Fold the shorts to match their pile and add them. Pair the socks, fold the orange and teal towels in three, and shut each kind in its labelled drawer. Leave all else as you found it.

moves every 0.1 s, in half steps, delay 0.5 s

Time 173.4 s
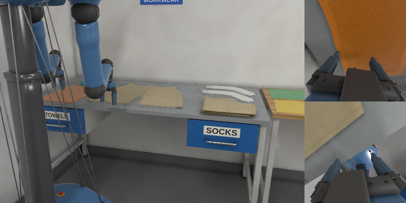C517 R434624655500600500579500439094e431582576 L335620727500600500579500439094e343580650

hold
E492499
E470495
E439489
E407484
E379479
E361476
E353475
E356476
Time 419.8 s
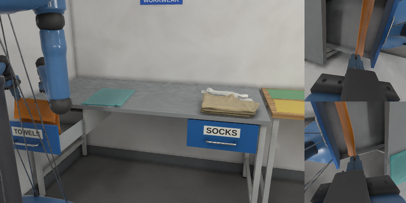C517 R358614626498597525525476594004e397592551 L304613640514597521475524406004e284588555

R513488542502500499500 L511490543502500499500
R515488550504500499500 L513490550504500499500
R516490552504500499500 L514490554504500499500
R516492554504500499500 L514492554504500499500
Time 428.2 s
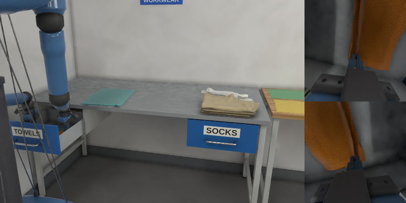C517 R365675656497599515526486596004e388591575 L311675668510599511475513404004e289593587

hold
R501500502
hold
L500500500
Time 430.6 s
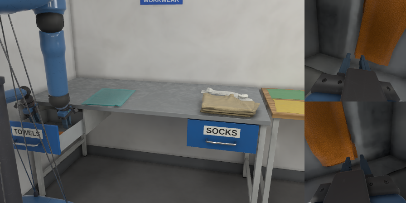C517 R366665660499597524525477594029e389591571 L312665673513597521475524406030e289593583

R497408482498500501508 L498408486500500500507
R498408486 L499408490
R497414490 L500416494498500501500
R498422494 L503424497
R504432499500500500504 L506432498498500501504
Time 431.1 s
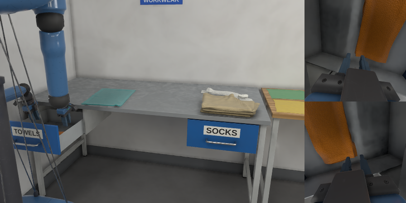C517 R366659659499597524525477594029e389592569 L312659672513597520475523406030e288593582

R513440503 L515440502498500499500
R527446507499500502500 L529446507497502497500
R552450515500500506500 L551450513498502494500
R574456524502498506503 L572454522498502494503
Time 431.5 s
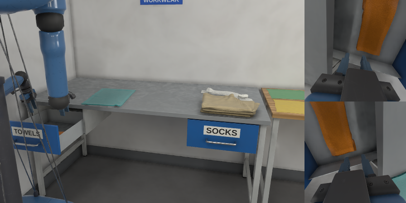C517 R365639656499597524525477594037e390592566 L312639669512597520475523406037e288593580

R588466529502498506500 L586466527498502494500
R591476530 L590476526497500495500
R586488527499498502500 L585486525494500493500
R577496527494498502500 L579496525494500491500
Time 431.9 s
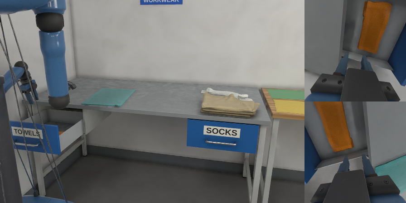C517 R368625656498597524525478594041e390592569 L315625670514597519475522406041e289593585

R575500528491498498500 L575500526491498490500
R575500528493498498500 L575500526489498490500
R578500529493498498500 L577502525490500492500
R578502529491498498500 L577502527492500492500
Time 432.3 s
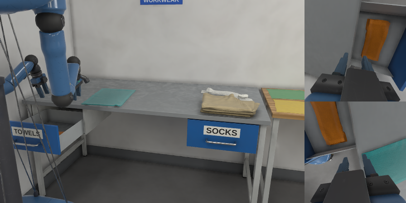C517 R387617662493597524525478594044e393591574 L333617675517597517475522406044e294592597

R578504531491498498500 L578502529492498492500
R578504531491498498500 L577504527492498492500
R579504533491498496500 L578506529491498490500
R579506535493498496500 L578506531489498490500
